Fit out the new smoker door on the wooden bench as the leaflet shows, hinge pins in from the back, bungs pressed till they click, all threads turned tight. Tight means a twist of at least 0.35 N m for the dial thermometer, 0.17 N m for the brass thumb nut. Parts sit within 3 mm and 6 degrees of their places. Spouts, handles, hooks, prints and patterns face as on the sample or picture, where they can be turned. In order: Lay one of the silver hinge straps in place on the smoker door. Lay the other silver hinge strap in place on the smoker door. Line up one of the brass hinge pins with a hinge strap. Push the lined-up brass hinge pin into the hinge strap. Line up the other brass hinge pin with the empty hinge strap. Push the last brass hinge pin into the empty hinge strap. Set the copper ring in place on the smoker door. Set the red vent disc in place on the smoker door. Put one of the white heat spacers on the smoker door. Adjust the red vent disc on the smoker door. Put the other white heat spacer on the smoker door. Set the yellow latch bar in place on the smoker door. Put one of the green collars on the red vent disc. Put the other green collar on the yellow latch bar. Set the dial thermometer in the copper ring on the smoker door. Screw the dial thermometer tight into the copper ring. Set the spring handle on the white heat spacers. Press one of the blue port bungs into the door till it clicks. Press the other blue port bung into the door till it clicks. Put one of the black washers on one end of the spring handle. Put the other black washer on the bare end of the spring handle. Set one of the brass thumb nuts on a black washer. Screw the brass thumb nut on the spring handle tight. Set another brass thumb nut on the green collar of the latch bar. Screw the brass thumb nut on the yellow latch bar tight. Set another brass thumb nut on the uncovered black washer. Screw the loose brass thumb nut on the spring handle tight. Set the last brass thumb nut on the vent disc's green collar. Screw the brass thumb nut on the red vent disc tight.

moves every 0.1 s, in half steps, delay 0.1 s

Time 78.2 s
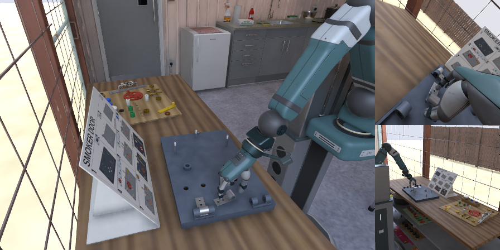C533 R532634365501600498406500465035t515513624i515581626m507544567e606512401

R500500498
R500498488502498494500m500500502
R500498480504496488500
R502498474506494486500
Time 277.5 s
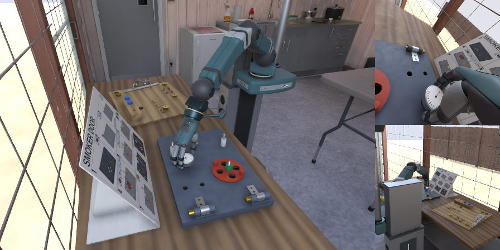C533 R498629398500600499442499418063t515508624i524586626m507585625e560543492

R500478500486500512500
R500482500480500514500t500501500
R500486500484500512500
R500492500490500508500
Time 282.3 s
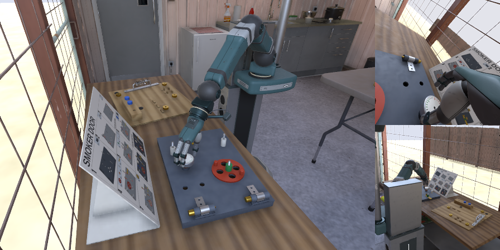C533 R500626392489598484446481418067t517503624i523585625m507585625e562541492

R491500452t500506500
R475500462500500500500t499505500
R462500473500502500500t498505500
R454500489500504500500t496503500
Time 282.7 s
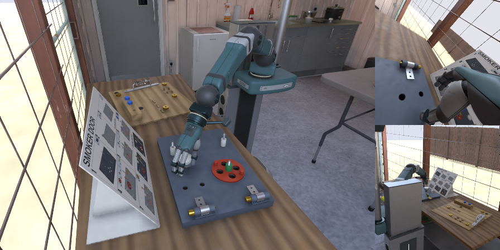C533 R496626383490598485446481418062t520508624i523585625m507585625e560552487

R450500505498506500500t495502500
R456500521498506502500t493500500
R465500535500506502500t494498500
R479500546500506500500t495496500
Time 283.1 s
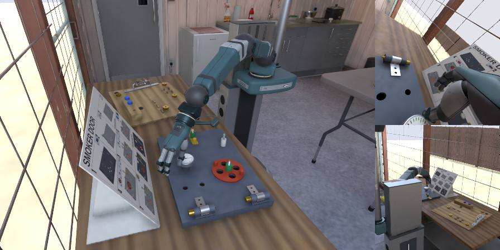C533 R486626387489598484442481421056t515514624i523585625m507585625e556555489

R495500550500504500500t497494500
R513500546500502500500t499492500
R527500538t501493500
R540502527502498500500t503493500
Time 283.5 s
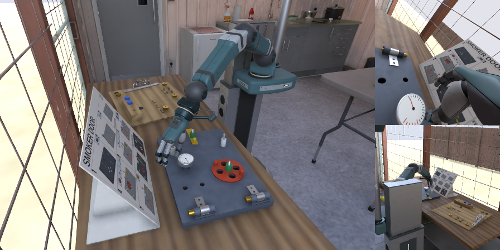C533 R487626396488598484440480422059t510511624i523585625m507585625e556547492

R548502513502496500500t504494500
R550500493500494500500t506496500
R544500477500494500500t506499500
R533500463500494498500t505502500
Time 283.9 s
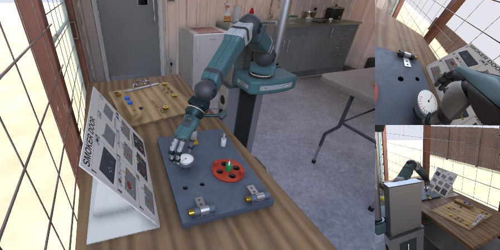C533 R498626396489598484444480419068t514503624i523585625m507585625e561539494

R519500454500494498500t503504500
R503502452500496500500t501505500
R487500454t500506500
R471500463t499506500
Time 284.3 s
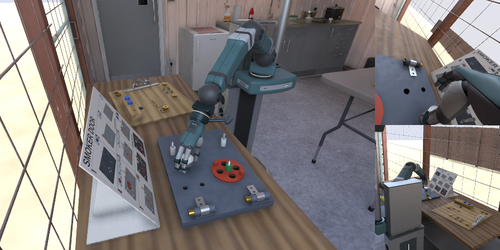C533 R499626386490598484446481418066t519505624i523585625m507585625e561547489

R460500475500502500500t497506500
R454500493500504500500
R452500509500506502500t494502500
R458500527498506502500t494500500
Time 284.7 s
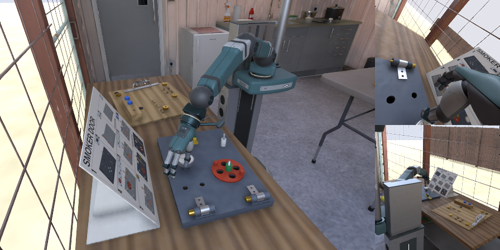C533 R489626384489598485444481419058t518512624i523585625m507585625e557557487

R467500539498506500500t495498500
R483500546500506500500t496496500
R499500548t497493501
R517500546t499492501
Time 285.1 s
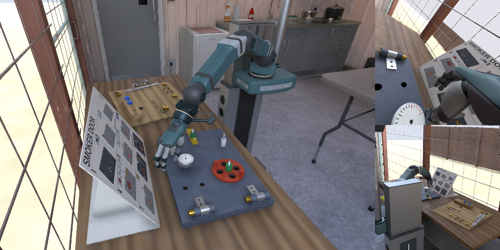C533 R485626391488598484441481422056t513514624i523585625m507585625e555552490

R533500539t501493500
R544500523500498498500t503494500
R544500507500496498500t504495500
R528500500t505497500
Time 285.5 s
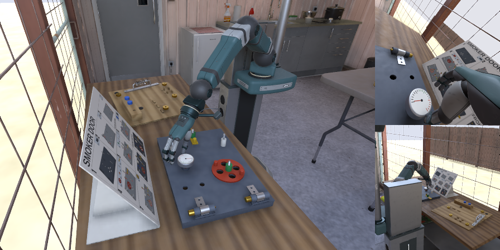C533 R492626398488598484441480421064t510506624i523585625m507585625e559541494

R510502500t505500500
Rt504501500
Rt503502500
Rt503503500
Rt502504500
Rt502505500
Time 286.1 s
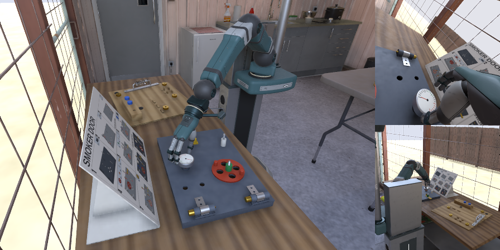C533 R495626398489598484442481421065t516505624i523585625m507585625e560539495

R498500498
Rt501505500
Rt501506500
Rt501507501
Rt501508501
R508500490500498500500
R524500478500494500500t501509500
R532494475500494500500
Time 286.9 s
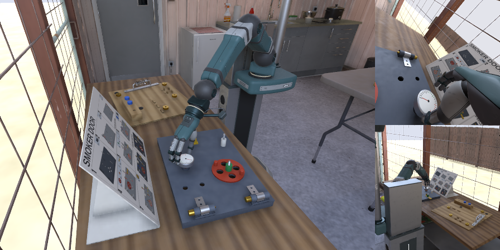C533 R496626397489598485443481420066t514505625i523585625m507585625e560539494

R524484482500496500500t504511500
R506484500t502509500
R488492518498502500500t500500499
R482500522498504500500t499495500
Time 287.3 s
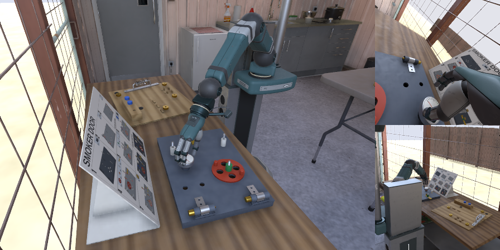C533 R499623396489598484444481419056t517514624i523585625m507585625e562537494

R490502512500502500500t498494500
hold
hold
hold
R498510498
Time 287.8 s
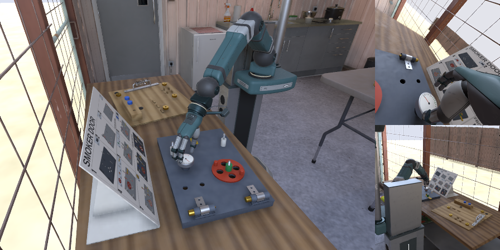C533 R498624397489598484444481420061t515509624i523585625m507585625e562537495

R498518494
R508514480500498500500
R519506468500496500500
R515506458500494500500
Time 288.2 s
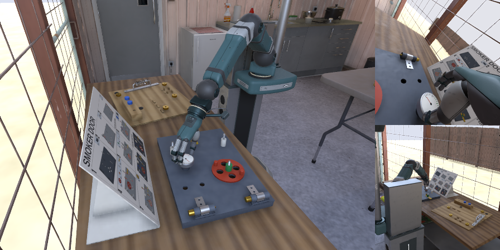C533 R498625396489598484444481419063t513507624i523585625m507585625e562539494

R505506456t502503500
R493506458
R481506462t500505500
R471504469
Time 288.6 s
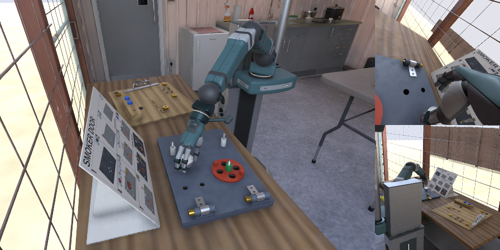C533 R500626387490598485446482418065t517505624i523585625m507585625e561546489

R462504481498502502500t497504500
R456502495498504502500
R456502507500506500500t495501500
R464502517500506500500
